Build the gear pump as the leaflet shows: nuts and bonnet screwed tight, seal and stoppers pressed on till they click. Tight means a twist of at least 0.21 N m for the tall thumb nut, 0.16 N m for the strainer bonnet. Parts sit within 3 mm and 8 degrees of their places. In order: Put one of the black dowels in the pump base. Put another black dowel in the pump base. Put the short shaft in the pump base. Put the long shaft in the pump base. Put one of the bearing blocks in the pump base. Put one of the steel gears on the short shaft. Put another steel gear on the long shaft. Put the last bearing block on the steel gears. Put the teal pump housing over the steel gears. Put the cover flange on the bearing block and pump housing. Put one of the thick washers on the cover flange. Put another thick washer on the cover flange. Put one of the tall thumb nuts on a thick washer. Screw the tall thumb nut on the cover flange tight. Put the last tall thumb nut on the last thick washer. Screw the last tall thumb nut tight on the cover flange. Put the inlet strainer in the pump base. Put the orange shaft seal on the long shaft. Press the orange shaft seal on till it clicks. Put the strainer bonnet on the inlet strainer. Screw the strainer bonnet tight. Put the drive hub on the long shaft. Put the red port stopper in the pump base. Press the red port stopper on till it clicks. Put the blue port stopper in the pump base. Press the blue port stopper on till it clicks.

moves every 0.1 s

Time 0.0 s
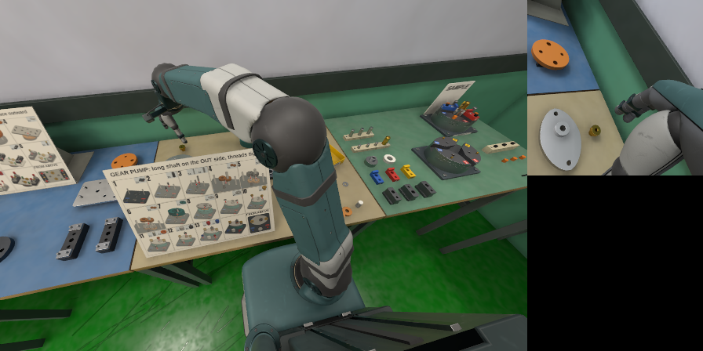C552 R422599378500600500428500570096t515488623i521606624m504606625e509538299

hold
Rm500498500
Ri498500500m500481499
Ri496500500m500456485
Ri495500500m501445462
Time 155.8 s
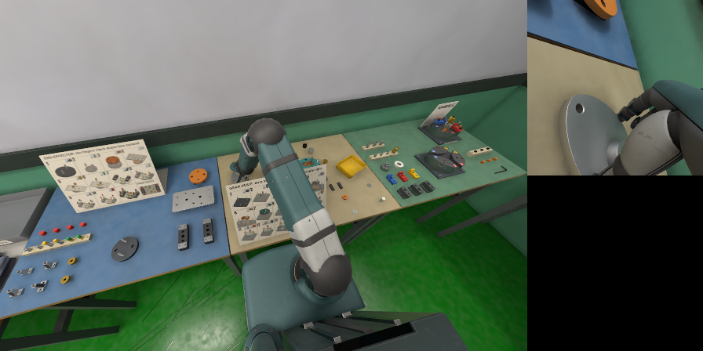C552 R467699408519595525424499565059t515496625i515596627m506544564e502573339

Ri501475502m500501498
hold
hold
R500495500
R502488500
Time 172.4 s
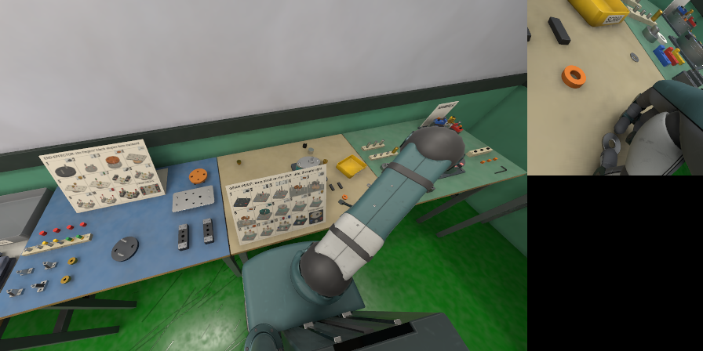C552 R616704350500600500574500567011t517528607i518566608m506543574e588564319

Rt500501500i500495500
Rt500502500i500495500
Rt500503500i500495500
Rt500500499i500499499
Rt500502498i500497498m500500498
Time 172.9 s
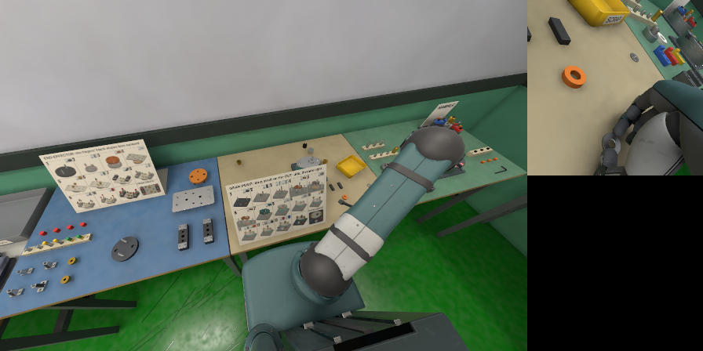C552 R616704350500600500574500567009t517528607i518563608m506543574e588564319

Rt500503498m500500497
R500501500i501496499m500500497
Rm500500497
Rm500500497
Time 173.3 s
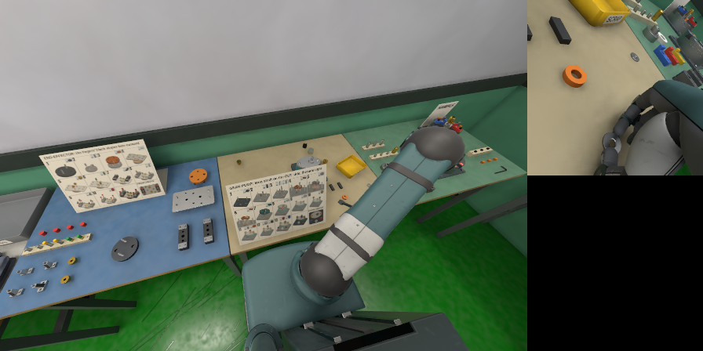C552 R616704350500600500574500567009t517529606i518563608m506543570e588564319

Rm500500497
R500500500
R500496500m500500497
R500490501
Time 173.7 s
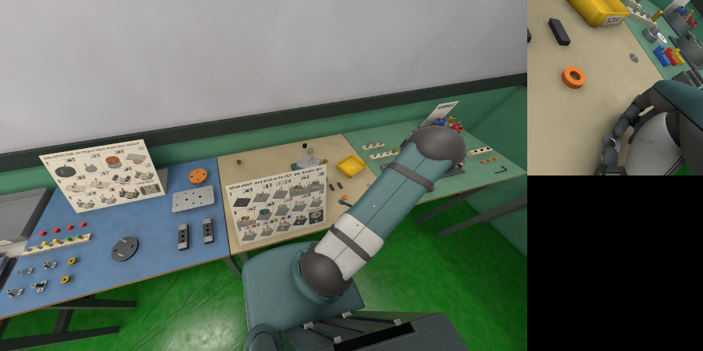C553 R615702350500600500574500567009t517529606i518563608m506543566e587563319

R501481507500499500500
R501474516500497500500m500501498
R501471529500495500500
R501472541500493500500
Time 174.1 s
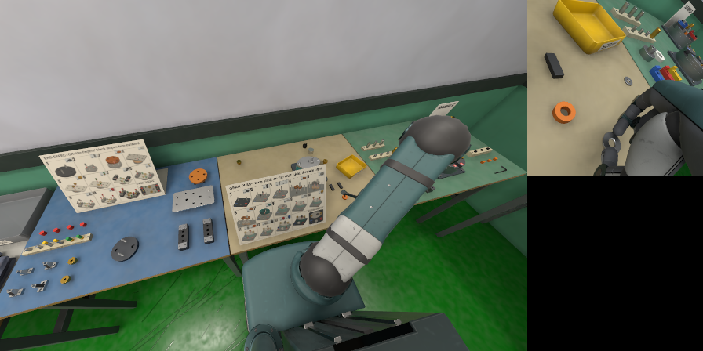C552 R616691359500600500570500571009t517530606i518563608m506544564e581556317

R500474548500492500500
R497477550500492500500
R492480551500492500500
R488482551500492500500
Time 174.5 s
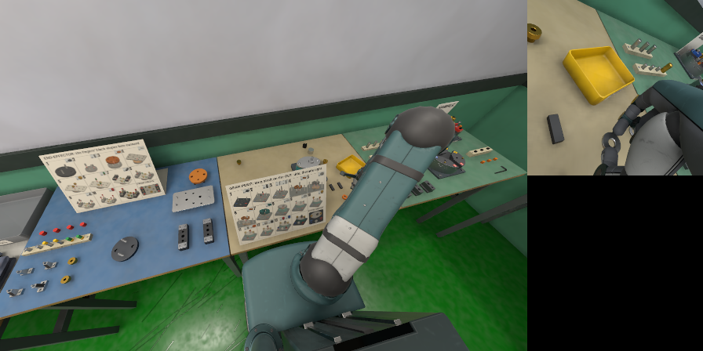C552 R614682381500600500560500580009t517530606i518563608m506544564e574553320

R483484549500492500500
R477485548500491500500
R471486545500491500500
R466488541501491500500
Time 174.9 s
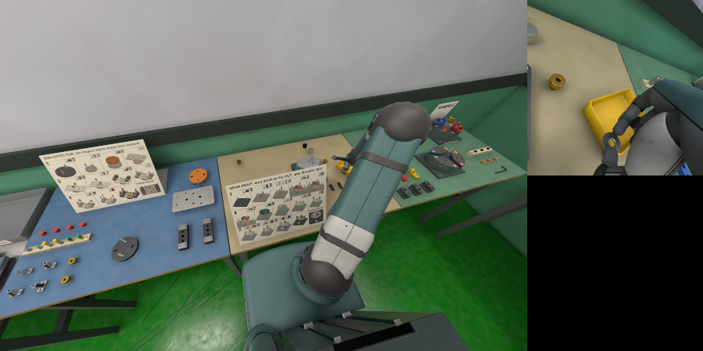C553 R604675401500600499549501587009t517530606i518563608m506544564e567554325

R459489536501490500500
R455491531500490500500
R451494525500490500500
R448497519501490500500
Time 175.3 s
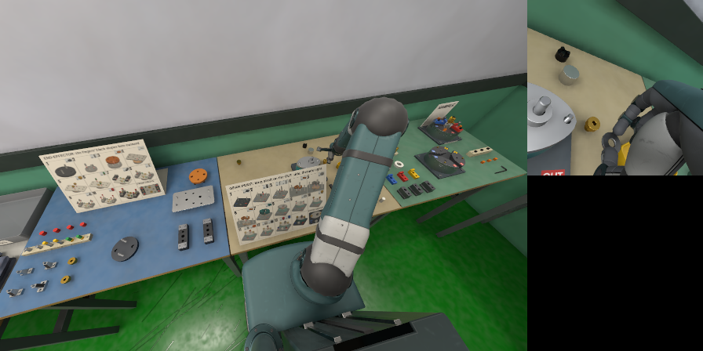C553 R585672413500600499535501594009t517530606i518563608m506544564e559554329

R445499513501490500500
R444502509500490500500
R445506506500490500500
R447511503500490500500
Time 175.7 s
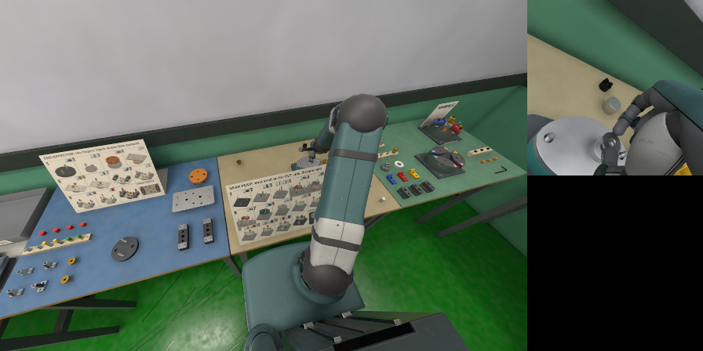C553 R562674416500600500520500598009t517530606i518563608m506544564e550554332

R458517500500492500500
R471519499500495501500
R485513500
R494505500
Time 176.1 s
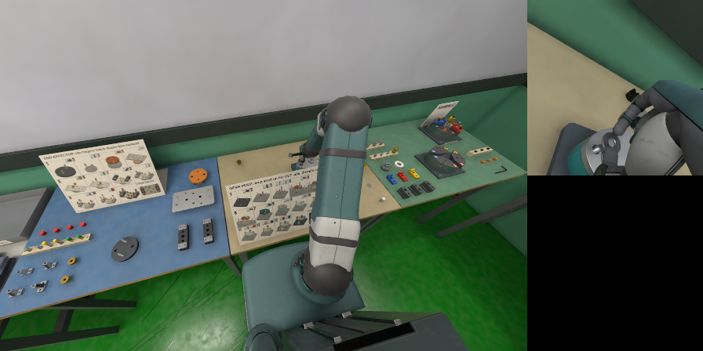C553 R552680416500600499513501599009t517530606i518563608m506544564e545557335

hold
hold
R500505500
R500510500
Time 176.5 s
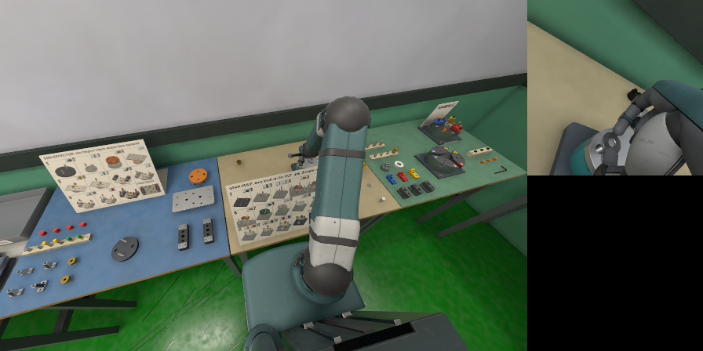C552 R551682416500600500513501599009t517530606i518563608m506544564e545557336

R500511500
R500509500
R500509500
R500509500
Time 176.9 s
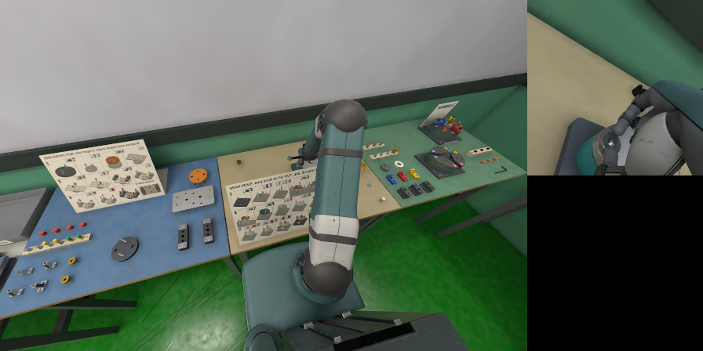C552 R551686416500600499513501599009t517530606i518563608m506544564e545560338

R500506500
hold
hold
Rt500501500i500497499
